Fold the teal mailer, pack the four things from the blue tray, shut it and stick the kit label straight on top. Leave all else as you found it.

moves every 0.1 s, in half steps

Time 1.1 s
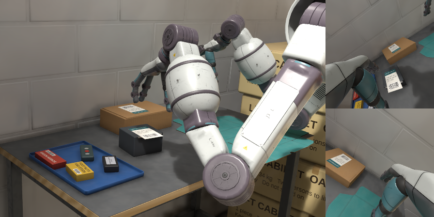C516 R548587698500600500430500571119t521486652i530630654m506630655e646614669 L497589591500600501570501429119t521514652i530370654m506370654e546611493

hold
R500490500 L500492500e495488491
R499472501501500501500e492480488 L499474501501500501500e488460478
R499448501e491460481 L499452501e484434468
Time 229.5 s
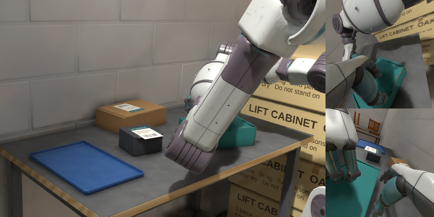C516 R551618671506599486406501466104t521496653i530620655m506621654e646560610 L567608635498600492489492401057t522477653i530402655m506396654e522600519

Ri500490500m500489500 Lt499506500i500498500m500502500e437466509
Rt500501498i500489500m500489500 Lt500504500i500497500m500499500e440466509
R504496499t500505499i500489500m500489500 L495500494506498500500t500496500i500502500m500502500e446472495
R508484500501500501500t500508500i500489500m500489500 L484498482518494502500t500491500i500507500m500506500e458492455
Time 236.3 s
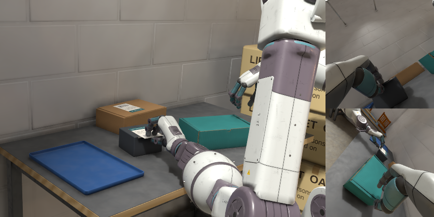C516 R588605663491596528408502462037t521529653i530587655m506586654e702576595 L499621597452550572527587458001t521454653i530432654m505432655e552604434

hold
Lt501491497
hold
Lm500506497
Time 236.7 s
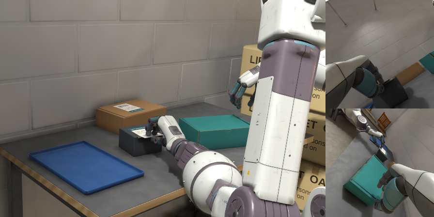C516 R588605663491596528408502462037t521529653i530587655m506586654e702576595 L499621597452550572527587458000t522451653i530433654m506432655e552604434

L500502500
L500494500
L500484503
L497470506
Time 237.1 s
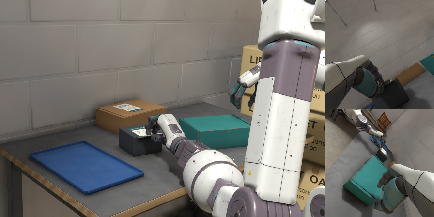C516 R588605663491596528408502462037t521529653i530587655m506586654e702576595 L499619597452550572527587458000t522451652i530433654m506433654e553604434

L494456508e515504508
L493442510e490500504
L498432513e483500508
L511426517499500499500e478502509
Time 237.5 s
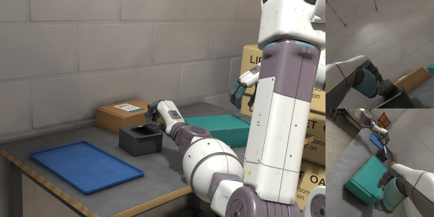C516 R588605662491596528408502462037t521529653i530587655m506586654e702576595 L498607599452550572528586458000t522450652i530434654m506434654e552604436

L532424528500502497500e474504519
L558450542500504497500
L575476551500506497500
L584488555500506497500e517520547
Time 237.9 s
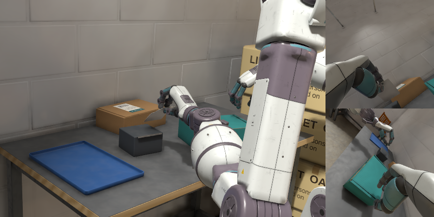C516 R588605663491596528408502462037t521529653i530587655m506586654e702576595 L510598608455551573528586457000t522450652i530434654m506434654e550607441

L584494555500506497500e520518547
L584498555500506497500e510516548
L584496555500508497500e488512552
L586500554500508497500e491512552
